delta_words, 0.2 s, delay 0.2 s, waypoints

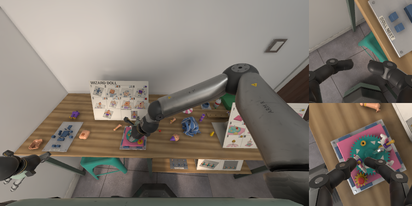R -128 566 292, -46 85 24, 37 -6 93, 11, tips 0 -15 145, 23 103 129, 0 13 146, -23 102 129. L -596 604 141, -36 89 26, 58 -1 82, 20, tips 0 20 129, 23 -103 129, 0 -18 130, -23 -103 129. Base. Head 0 46. Camera 676, 0 72 69, 100 0 0

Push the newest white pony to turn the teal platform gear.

R close 10t500507500i500500500m500493500r500500500 L right 0 open 1t500501500i500500501m500500500r500500500 B500500500 E499500
